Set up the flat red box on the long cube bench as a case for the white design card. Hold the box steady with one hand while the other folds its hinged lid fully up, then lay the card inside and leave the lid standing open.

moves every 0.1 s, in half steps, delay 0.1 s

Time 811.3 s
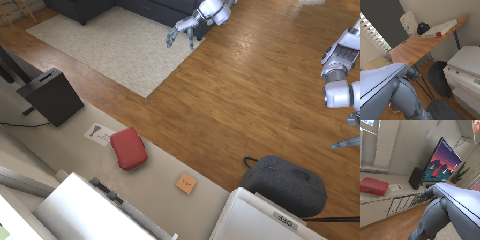C556 R506634449485597482402483493096t515488623i526605624m505606625r484606622l460602603e581596529 L644634305496599487434507575096t515512623i526395624m505394625r484394622l460398603e663610402

hold
B500497500
B501489501
B503477501
B504465502
B505454502
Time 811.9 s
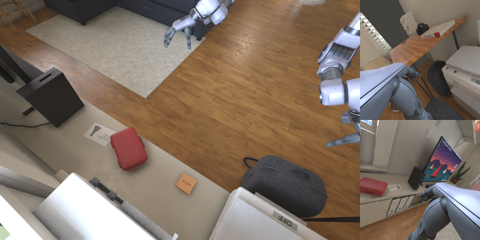C556 R499634452485597482402483492096t515488623i526605624m505606625r484606622l460602603e573596533 L638634309496599487434507575096t515512623i526395624m505394625r484394622l460398603e656610406

B506446502
B507439503
B507435503
B508432504
B508432503
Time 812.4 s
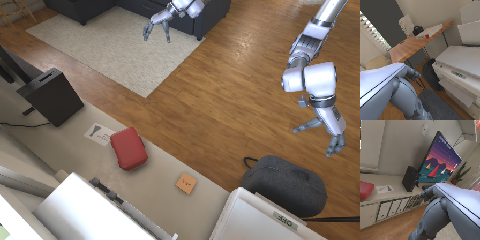C556 R470634466485597482402483491096t515488623i526605624m505606625r484606622l460602603e544596547 L610634324496599487433507574096t515512623i526395624m505394625r484394622l460398603e628610421

B507434503
B506438503
B506445503
B505454502
B504462502
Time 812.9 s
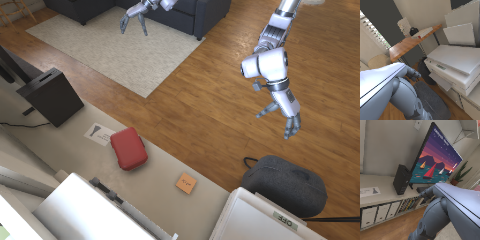C556 R440634479485597481402483490096t515488623i526605624m505606625r484606622l460602603e515596560 L582634339496599487433507573096t515512623i526395624m505394625r484394622l460398603e601610435

B503473501
B502485501
hold
hold
hold
